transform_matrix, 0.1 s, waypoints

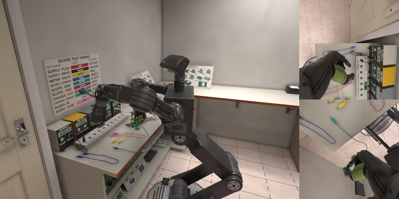R 258 221 202, -1 98 -18, -18 -18 -97, 1, tips 15 35 125, 16 57 126, 7 44 64, -11 43 57, -22 42 51. L 480 244 234, 52 -67 -53, 1 -62 78, 12, tips 15 -28 124, 15 -66 125, 6 -43 74, -10 -40 66, -22 -39 60. Base. Camera -44 1125 665, 21 -92 -32, -98 -21 -2
right matrix: 0.983 -0.183 -0.009 0.258 -0.024 -0.176 0.984 0.221 -0.181 -0.967 -0.178 0.202; gripper: 0.001; thumb: 0.015 0.035 0.125; index: 0.016 0.057 0.126; middle: 0.007 0.044 0.064; ring: -0.011 0.043 0.057; little: -0.022 0.042 0.051
left matrix: 0.853 0.007 0.523 0.480 0.413 -0.621 -0.666 0.244 0.320 0.784 -0.532 0.234; gripper: 0.012; thumb: 0.015 -0.028 0.124; index: 0.015 -0.066 0.125; middle: 0.006 -0.043 0.074; ring: -0.010 -0.040 0.066; little: -0.022 -0.039 0.060
base: 0.000 0.000 0.000

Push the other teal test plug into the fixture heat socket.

right matrix: 0.983 -0.183 -0.008 0.260 -0.025 -0.178 0.984 0.220 -0.182 -0.967 -0.179 0.197; gripper: 0.000; thumb: 0.016 0.046 0.122; index: 0.017 0.047 0.123; ring: -0.011 0.043 0.056; little: -0.021 0.041 0.051
left matrix: 0.853 0.007 0.522 0.479 0.415 -0.618 -0.668 0.244 0.318 0.786 -0.530 0.234; index: 0.015 -0.067 0.125; middle: 0.007 -0.043 0.073; little: -0.021 -0.039 0.059
base: 0.000 -0.001 0.000
